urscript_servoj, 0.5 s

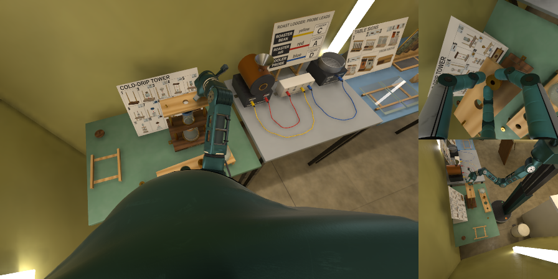R joints 21 22 98 31 -53 152, 639 -131 1060, 54 5 -84, -84 -6 -54, 22, tips 0 -14 148, 19 11 151, -19 11 152. Torso joints 785. Base. Camera 92 -16 1661, 46 -12 -88, -25 -97 0
servoj([0.3717, 0.3770, 1.7177, 0.5463, -0.9306, 2.6574])
rq_move(218)
set_thumb([0.000, -0.014, 0.148])
set_index([0.019, 0.011, 0.151])
set_middle([-0.019, 0.011, 0.152])
set_torso([0.785])
set_base([0.000, 0.000, 0.0000])

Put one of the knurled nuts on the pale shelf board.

servoj([0.3715, 0.3835, 1.7306, 0.5379, -0.9488, 2.6707])
rq_move(181)
set_thumb([0.000, -0.030, 0.153])
set_index([0.027, 0.015, 0.153])
set_middle([-0.027, 0.015, 0.153])
set_base([0.000, 0.000, 0.0005])
